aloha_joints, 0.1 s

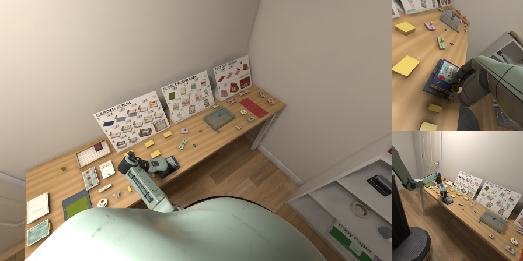R joints -79 13 84 -37 -108 102, 286 419 60, 0 0 -100, 86 -51 0, 30, tips 19 31 149, 31 80 150, 8 79 150, -13 51 73. Torso joints 754. Base. Head 33 52. Camera 93 41 928, 52 34 -79, 54 -84 0
[-1.379, 0.235, 1.467, -0.639, -1.884, 1.773, 0.26, 0.019, 0.031, 0.149, 0.031, 0.080, 0.150, 0.008, 0.079, 0.150, -0.013, 0.051, 0.073, 0.754, 0.000, 0.000, 0.000, 0.576, 0.906]

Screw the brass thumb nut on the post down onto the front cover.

[-1.391, 0.154, 1.573, -0.669, -1.756, 1.562, 0.24, 0.019, 0.033, 0.149, 0.031, 0.080, 0.150, 0.008, 0.079, 0.149, -0.013, 0.050, 0.078, 0.754, 0.000, 0.000, 0.000, 0.576, 0.907]
